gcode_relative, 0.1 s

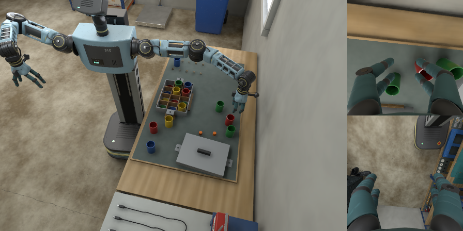R 298 -369 232, 0 0 -100, 0 100 0, 112, tips 19 -66 131, 19 66 131, -19 66 131, -19 -66 131. L 246 766 101, 0 0 -100, 100 -4 0, 43, tips 18 30 130, 19 -30 131, -19 -30 131, -19 30 131. Base. Camera 1126 479 1135, -60 -5 -80, -9 100 1

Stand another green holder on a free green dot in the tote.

T1 G91 G1 X0.3 Y0.0 Z0.0
M100 (base) 18.2 0.1 -1.4
